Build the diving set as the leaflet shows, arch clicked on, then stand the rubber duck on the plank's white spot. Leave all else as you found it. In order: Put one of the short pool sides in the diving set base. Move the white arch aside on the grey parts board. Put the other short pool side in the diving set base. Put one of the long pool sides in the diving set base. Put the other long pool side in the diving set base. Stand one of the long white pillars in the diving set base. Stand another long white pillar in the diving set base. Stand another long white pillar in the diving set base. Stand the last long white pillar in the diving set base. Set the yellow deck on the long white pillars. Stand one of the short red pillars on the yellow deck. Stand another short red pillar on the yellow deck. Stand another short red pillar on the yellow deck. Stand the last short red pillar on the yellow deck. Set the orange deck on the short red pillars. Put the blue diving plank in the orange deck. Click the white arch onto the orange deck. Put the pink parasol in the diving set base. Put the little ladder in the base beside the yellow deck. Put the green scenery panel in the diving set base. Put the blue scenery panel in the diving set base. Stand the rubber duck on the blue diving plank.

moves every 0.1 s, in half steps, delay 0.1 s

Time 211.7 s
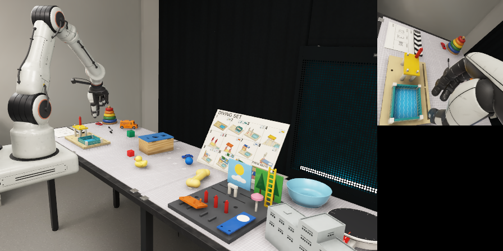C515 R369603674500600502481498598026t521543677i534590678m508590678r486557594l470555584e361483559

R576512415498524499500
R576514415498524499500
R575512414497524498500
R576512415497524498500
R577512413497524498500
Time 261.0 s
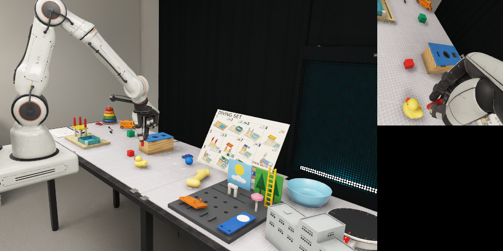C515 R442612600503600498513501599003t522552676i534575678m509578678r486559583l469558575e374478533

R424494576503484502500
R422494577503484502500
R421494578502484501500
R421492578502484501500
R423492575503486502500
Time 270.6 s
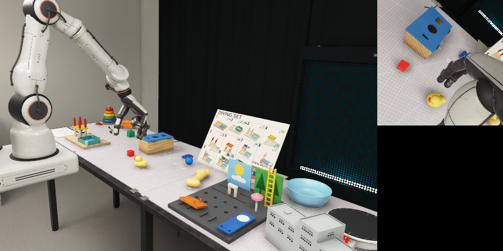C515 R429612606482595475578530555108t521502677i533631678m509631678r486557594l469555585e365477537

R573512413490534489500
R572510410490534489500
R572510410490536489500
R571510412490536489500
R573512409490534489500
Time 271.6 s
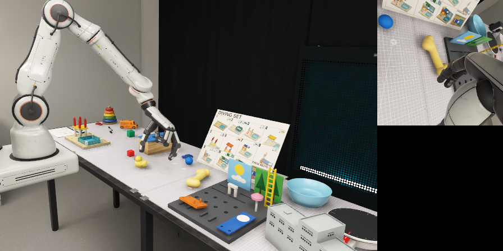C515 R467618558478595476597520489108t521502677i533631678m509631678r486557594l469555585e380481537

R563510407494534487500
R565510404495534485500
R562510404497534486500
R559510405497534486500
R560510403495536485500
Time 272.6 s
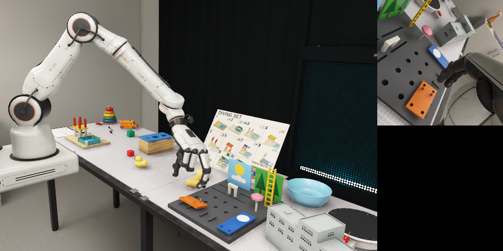C515 R501624508485598486572501431108t521502677i533631678m509631678r486557594l469555585e405493529

R511542481496506495500
R503536495
R498520499
R497508501
hold
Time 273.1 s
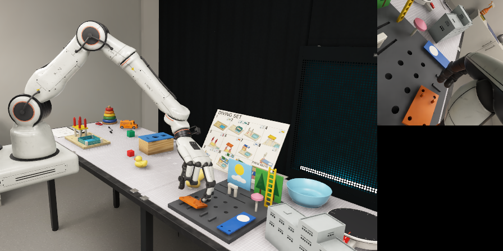C515 R505633503487598485567498426108t521502677i533631678m509631678r486557594l469555585e413499528

hold
hold
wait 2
R495498501
hold
hold
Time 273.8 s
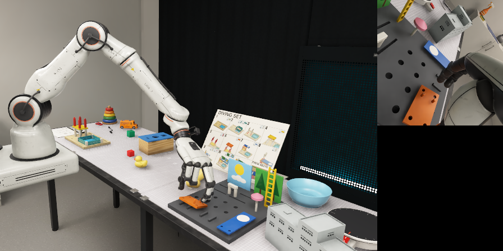C515 R504634503487598485568498426108t521502677i533631678m509631678r486557594l469555585e413498528

hold
R499506502
R499514502
R496520502500498500500
R496520502
R497522501
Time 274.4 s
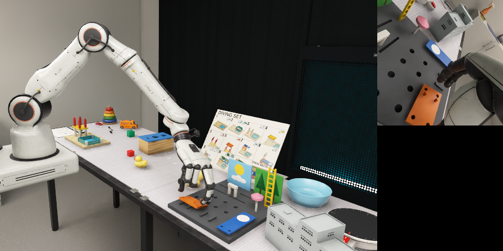C515 R504637503487598485568498427108t521502677i533631678m509631678r486557594l469555585e414500528

R500522500
R498522499
R497520501
R497510501
hold
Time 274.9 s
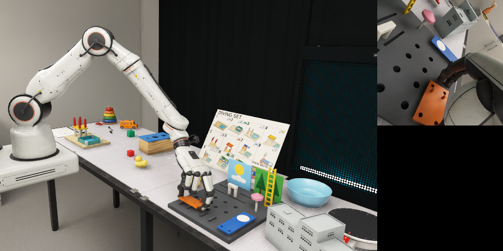C515 R504643503487598485568498427108t521502677i533631678m509631678r486557594l469555585e417503529

hold
Rt500502500i500499500m500498500
Rt500504500i500496500m500495500
hold
Rt500504500i500496500m500495500
Rt500499500i500496500m500495500
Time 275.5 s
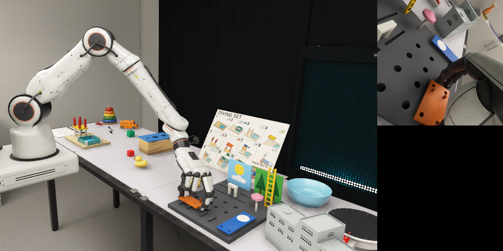C515 R504643503487598485568498427101t521505677i533628678m509627678r486557594l469555585e417503529

R498500499m500495500
Ri500496500m500495500
Ri501496500m500495500
Rt500499500i501496500m500495500
R497500501502498501500i500495500m500499500
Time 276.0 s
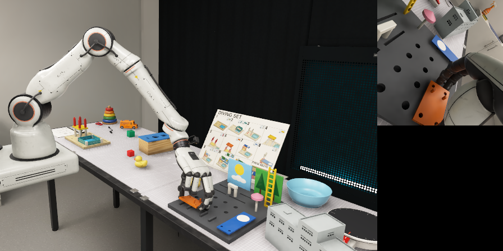C515 R504643503487598485568497427097t521504677i534625678m509620678r486557594l469555585e417503529

Ri500495500
Ri500495500
Ri500495500
Ri500495500
Ri500495500
Ri500495500
Rt500503500i500498500m500498499
Rt500506500i500496500m500496499r500501497l501501498
R497498501r500500496l501501496
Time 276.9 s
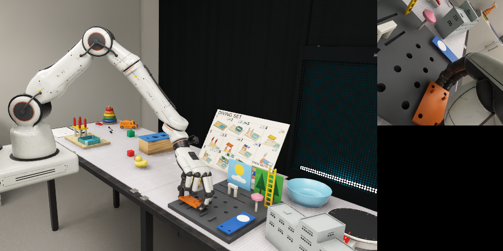C515 R504643503488598485569498427095t521503677i533620678m509619678r486557594l469555585e417503528

R497488501r500500496
R497476501t500507500i500495500m500495499r500501496l500500497
R498468499t500509500m500495499l500501497
R498470499t500510501i500495500m500494500r500501497l500501497
R498482499t500511501i500494500m500494500r499501497l500501497
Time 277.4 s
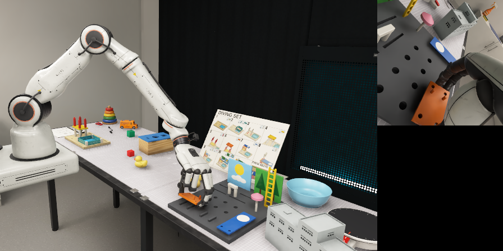C515 R504639503487598485569498427092t521505676i534618678m509618678r486558588l470557579e415501528

Rt500512501m500493500r499501497
Rt501514500i499494500m500493499r500501497l500501498
hold
R497494501t501516500i499493499m500492498r500501497l501501498
R497480501
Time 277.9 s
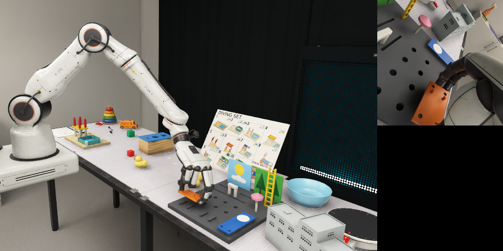C515 R504637503487598486569498427091t522505677i534618678m509617678r486559583l469558576e414500528

R496462502t500517500r499501497l500501498
R486442515499494502500
R473434533500488504500
R454452557498478508500i500492500r500501499l501500499
R440476573496470511500
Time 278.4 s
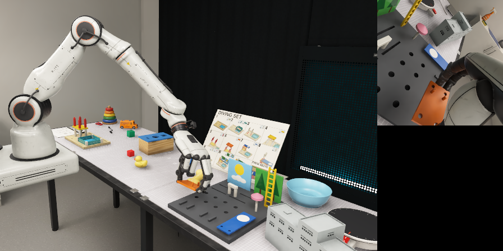C515 R502626507487598484572499431091t522505677i533617678m509617678r485560580l469560573e406493529

R432490583496466511500
R432494583497464512500
R430494582497464512500
R431494580497466512500
R434494579499466513500
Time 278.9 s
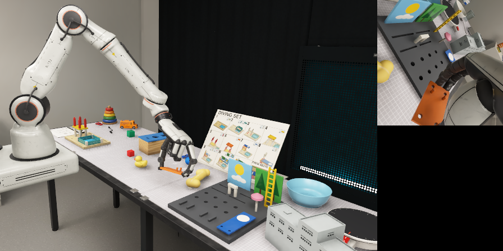C515 R484622528485596475590503457091t522505677i534617678m509617678r486560580l469560573e392485534

R433494581499466513500
R429494583499466513500
R428494585501466514500
R428494585502464513500
R428494585503464514500
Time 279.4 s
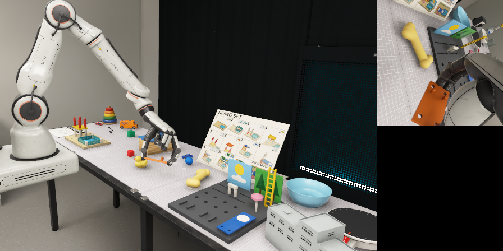C515 R466620549485593467598512487091t521505677i534617678m509617678r486560580l469560573e379480537

R426494584503466514500
R429492583505466515500
R428492585506466513500
R426494584506466513500
R428494581505466515500
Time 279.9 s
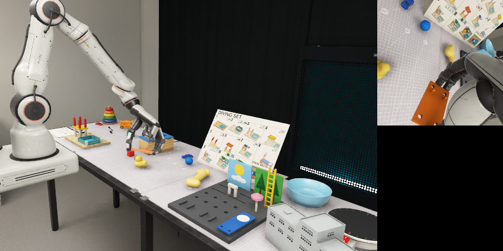C515 R447618573488592463596521521091t521505677i534617678m509617678r486560580l469560573e369478537

R429492583507464516500
R429492583508466514500
R431492580508468514500t502517500i499492500m499491499r500501499
R430492582510466515500
R431494580510466515500
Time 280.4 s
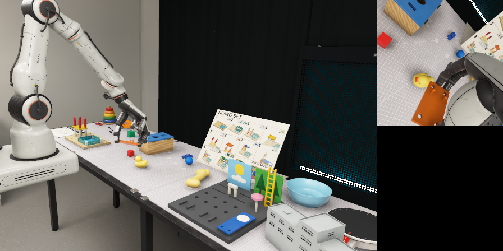C515 R429616595491592463581529550091t522505677i534617678m509617678r486561580l469560573e364477537

R431494580510466515500
R432492578511466513500
R432492578511466513500t499516501
R431492580511466513500
R431492580510466515500
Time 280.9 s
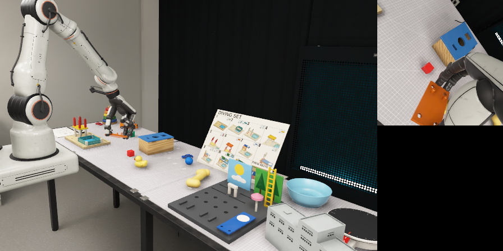C515 R410614617493594466557532576091t523505677i534618678m509617678r486561579l469560572e362477540

R428492581511466513500
R428492581511468513500
R428490581511468513500
R429490583512466514500
R431492580513466513500
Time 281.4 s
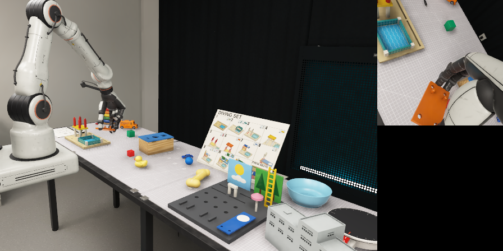C515 R392612639495595470526530592091t522505677i534617678m509617678r486561579l469560572e362480549

R431492580513468510500
R429490579513468510500
R428490581514466511500
R429490579514466511500
R429492579513468510500
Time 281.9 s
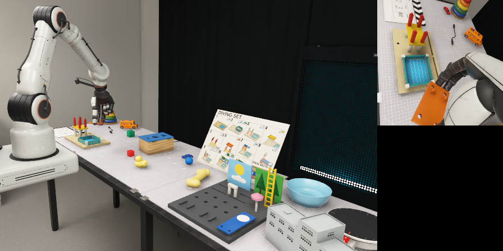C515 R373610662496597477493523597091t522505677i534617678m509617678r486561579l469560572e362484561

R429492579513468510500
R432492578515466509500
R432490578518466509500
R433490574516468508500
R430490577515468509500
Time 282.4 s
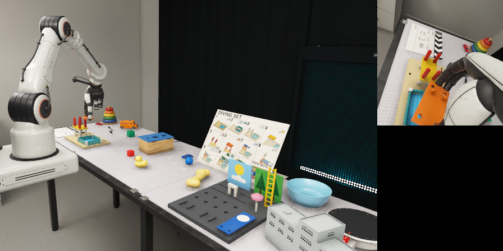C515 R354608685496599486461511591091t522505677i534617678m509617678r486561579l469560572e361492575

R432492578515466509500
R435494573516468508500
R443502564515474506500
R457512549510480506500
R476524528507488504500
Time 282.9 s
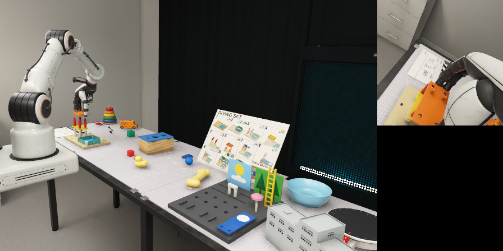C515 R337607705494600496435499576091t522505677i534617678m509617678r486561579l469560572e358505590

R490530508
R498518499
hold
R501498498
R499500497502500501500
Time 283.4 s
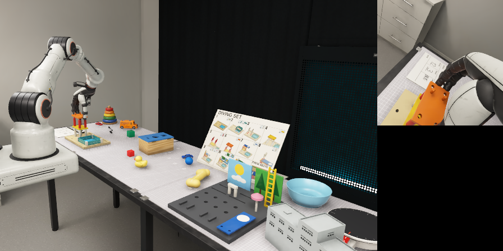C515 R334612710493600498431496573091t522505677i534617678m509617678r486561579l469560572e358511594

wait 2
Rt500517500m500492499
hold
R502496497
R503496495
hold
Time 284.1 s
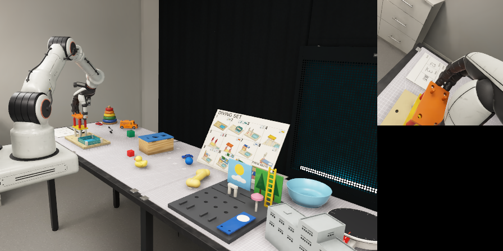C515 R334612710492600499431495573091t521505677i534617678m509617678r486561579l469560572e358511594

hold
hold
R499498497498500499500
R499500497497500498500
R499502497497500498500
R499502497
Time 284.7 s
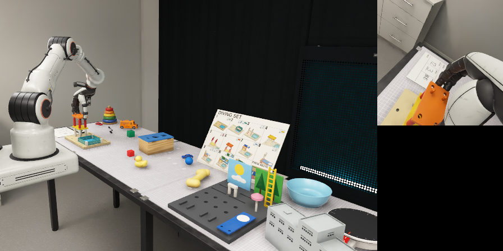C515 R334612709493600498431497573091t521505677i534617678m509617678r486561579l469560572e358511594

R499502497
R499502497
R499504497
R499506497
hold
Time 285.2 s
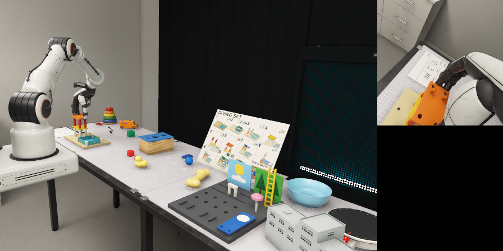C515 R334614709493600497431498573091t521505677i534617678m509617678r486561579l469560572e358512595

hold
hold
R499500497
R499504497t500513500i499494500m500494499
Rt500504500i500498500m500498500
Rt500499500i500501500m500501500
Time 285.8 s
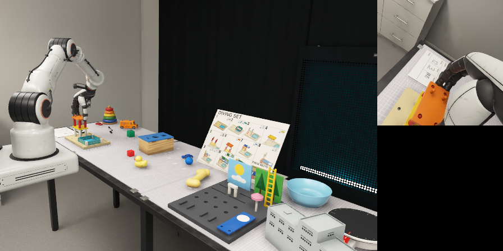C515 R334615709493600497431498573091t521505677i533617678m509617678r486561579l469560572e358512595

Rt500499500i500501500
Rt500499500i500502500m500502500
Rt500498500i500503500m500503500
Rt500495500i500507500m500507500r500499502l500499502
Rt500494500i500511500m500512500l500500504
Rt500497500r500497508l500498505
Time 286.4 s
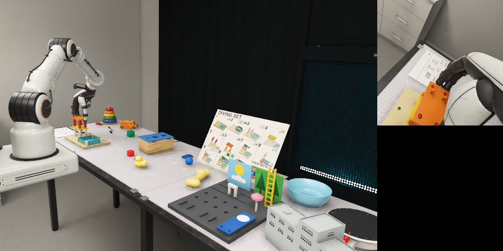C515 R334615709493600497431498573100t521500677i533622678m509622678r486561580l469559573e358512595

Rt500501500r500498506l501497508
Rt500504500
Rt500505500r500500503l500500504
Rt500503500r500500503l501500503
Rr500500503
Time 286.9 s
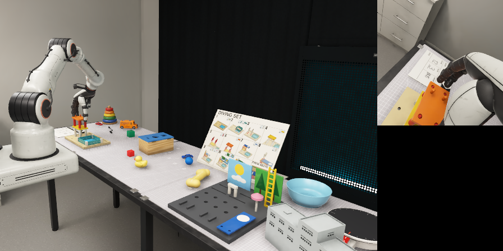C515 R334615709493600497431498573109t521501677i534631678m509631678r486558588l469556582e358512595

Rr500500503
R501494498r500500503l500499501
R502480497
R508462495500502500500t500502500i500498500m500497500r500499502
R533446492500512500500t500508500i500492500m500492500
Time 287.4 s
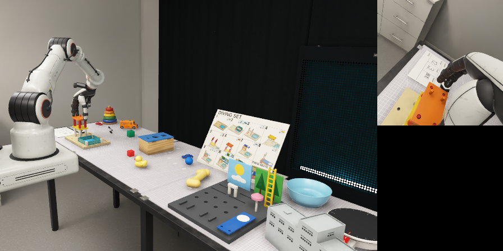C515 R334613709493600497432498573108t521502677i534630678m509631678r486558593l469555585e358512595

R562438486500522500500t500512500i500489500m500488500
R583442475499528502500t500511500i500489500m500488500
R589454465499528502500t500511500i500489500m500488500
R594466451498530499500t500510500i500488500m500489500
R595474443498530499500t500509500i500495500m500495500
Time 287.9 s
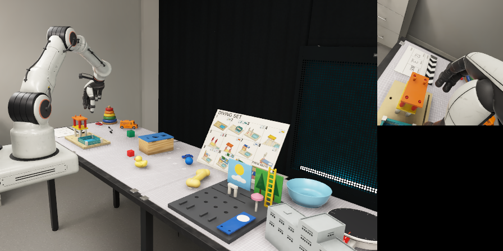C515 R353599703492600499450497586075t522517677i534614678m509614678r486557594l469555585e363501585

R591480438498528499500t500502500i500496500m500496500
R592484436497528498500t500502500
R591486433497528498500
R591486433497528498500t500507499i500496499m500496499r500501497l501501498
R589488432497528498500t500501500i500499500m500499500r499500500l501500500
